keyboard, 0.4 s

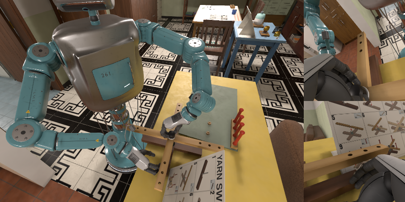R -10 647 291, 62 72 30, 45 -1 -89, 39, tips 15 20 124, 21 74 125, 4 74 125. L 66 573 383, 0 100 0, 99 0 17, 21, tips 20 -29 123, 20 -64 124, 4 -65 125. Base. Camera 678, -3 69 72, 100 4 0

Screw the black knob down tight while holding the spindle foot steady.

R> x1 index 1 -1 0 L> w1 e3 x19 thumb -1 -1 0 index 0 0 1 middle 1 1 0
